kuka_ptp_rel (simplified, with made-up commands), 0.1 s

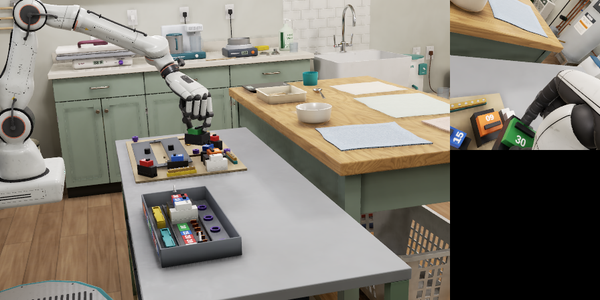R joints -1 9 106 -52 52 57, 651 -71 154, 0 0 -100, 69 -72 0, 20, tips 21 38 177, 22 96 178, 9 64 89, -14 60 80, -31 59 72. Torso joints 405. Base. Camera 334 -1938 605, 21 94 -27, 97 -23 -5

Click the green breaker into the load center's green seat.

PTP_REL {A1 4.35, A2 -1.10, A3 1.34, A4 5.00, A5 -4.88, A6 -7.34}
GRIP(5.4)
